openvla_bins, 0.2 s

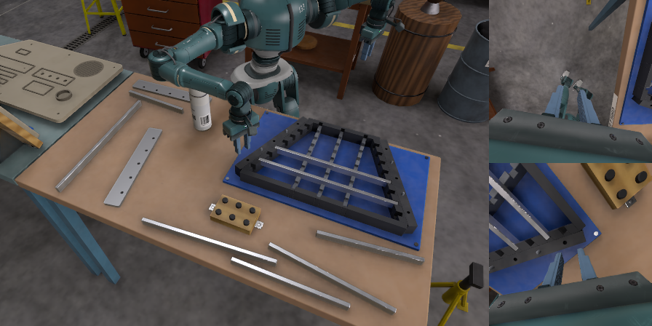R -6 -51 1137, 4 71 71, -79 45 -41, 28. L 473 -421 1330, 0 65 76, -64 58 -50, 28. Base. Camera 936, 0 -66 -75

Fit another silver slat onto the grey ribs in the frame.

91 119 136 125 141 142 64 128 128 128 128 128 128 65 128 128 128
